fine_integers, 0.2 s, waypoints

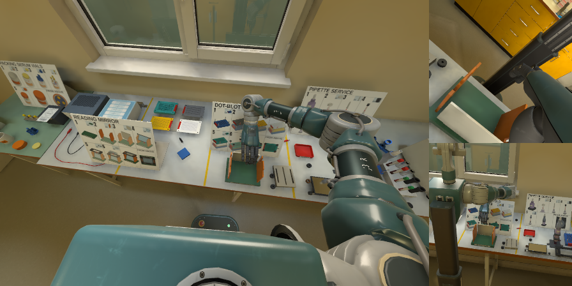R 457 -146 183, -5 0 -100, -100 -7 5, 96, tips 15 -36 107, 21 129 107, 4 128 110, -12 130 105, -31 122 87. Base. Head 4 60. Camera 121 1 805, 50 4 -87, 7 -100 0
45695,-14620,18335,22771,-21185,-581,9600,1451,-3567,10658,2113,12895,10748,386,12786,10983,-1238,12987,10514,-3129,12232,8687,0,0,0,706,10463

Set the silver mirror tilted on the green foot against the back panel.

45547,-15116,18375,22401,-21582,-611,9600,1551,-2867,11358,2113,12295,11348,386,12186,11583,-1238,12387,11114,-2829,11532,9387,0,0,0,697,10464
